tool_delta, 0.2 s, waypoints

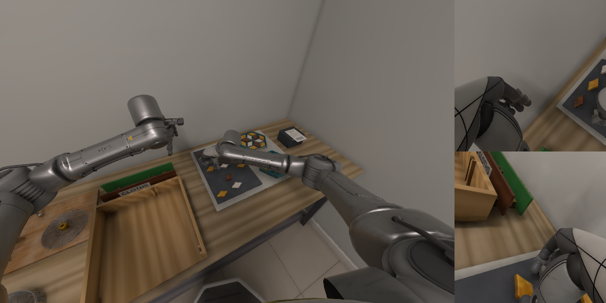R -88 613 520, 0 100 0, -91 0 42, 20, tips 16 25 122, 17 77 123, 7 47 80, -11 43 71. L -230 419 490, 0 100 0, 18 0 -98, 104, tips 9 10 133, 25 -112 135, 6 -113 135, -11 -113 131. Camera 658, 0 69 72, 100 0 0

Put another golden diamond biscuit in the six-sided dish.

R500499505500500500501t500500500i500500500m500500499r500500500 L500500500500500500500
